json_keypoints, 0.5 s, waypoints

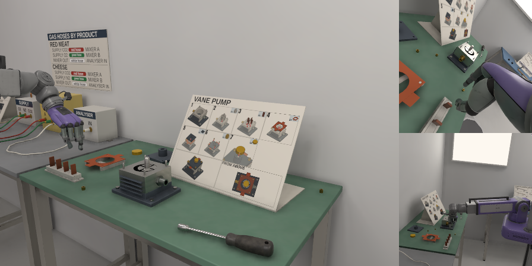R 583 114 942, 2 -1 -100, 28 -96 2, 17, tips 15 21 122, 16 70 123, 7 36 87, -8 32 78, -18 32 70. Base. Camera 193 -888 1235, 67 70 -25, 72 -69 -1
{"arm": {"points": [580.1, 115.0, 1061.6, 577.7, 131.5, 941.3, 588.2, 95.8, 942.0], "thumb": [15.2, 21.0, 122.1], "index": [15.6, 70.3, 123.1], "middle": [6.7, 36.1, 86.9], "ring": [-8.4, 31.7, 78.2], "little": [-18.1, 32.1, 70.4]}, "base": [0.0, 0.0, 0.000]}

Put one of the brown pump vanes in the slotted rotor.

{"arm": {"points": [573.5, 135.1, 1019.6, 571.7, 147.9, 899.6, 576.3, 121.8, 899.7], "thumb": [15.3, 28.3, 121.2], "index": [15.7, 62.8, 121.7], "middle": [6.7, 36.0, 86.8], "ring": [-8.4, 31.6, 77.6], "little": [-17.7, 32.6, 70.2]}, "base": [0.0, 0.1, 0.000]}
